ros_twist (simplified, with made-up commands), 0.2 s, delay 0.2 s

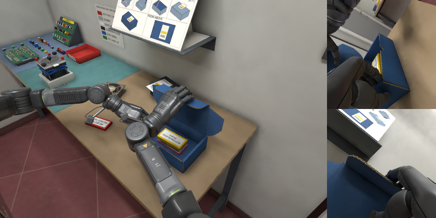R 630 -51 194, 86 -1 -51, 51 0 86, 50, tips 15 16 125, 21 82 125, 4 82 125, -13 80 122, -28 80 109. L 531 64 53, 39 -23 -89, -3 97 -26, 6, tips 15 -35 125, 22 -54 125, 4 -57 126, -13 -60 121, -27 -52 109. Base. Camera 167 -395 643, 56 52 -64, 66 -75 -3

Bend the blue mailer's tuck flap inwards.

right_twist: {linear: {x: -0.127, y: -0.007, z: 0.011}, angular: {x: 0.00, y: 0.00, z: 0.00}}
right_gripper: {position: 0.029}
right_thumb: {thumb_x: 0.000, thumb_y: 0.000, thumb_z: 0.000}
right_index: {index_x: 0.001, index_y: -0.006, index_z: 0.000}
right_middle: {middle_x: 0.002, middle_y: -0.005, middle_z: -0.001}
right_ring: {ring_x: 0.002, ring_y: -0.005, ring_z: -0.002}
right_little: {little_x: 0.000, little_y: 0.000, little_z: 0.000}
left_twist: {linear: {x: -0.002, y: 0.000, z: 0.001}, angular: {x: 0.00, y: -0.01, z: 0.00}}
left_gripper: {position: 0.010}
left_thumb: {thumb_x: -0.001, thumb_y: 0.007, thumb_z: 0.001}
left_index: {index_x: -0.001, index_y: -0.015, index_z: 0.001}
left_middle: {middle_x: 0.000, middle_y: -0.014, middle_z: 0.002}
left_ring: {ring_x: -0.001, ring_y: -0.014, ring_z: 0.001}
left_little: {little_x: 0.002, little_y: -0.011, little_z: 0.000}
cmd_vel: {linear: {x: 0.000, y: 0.000}, angular: {z: 0.00}}
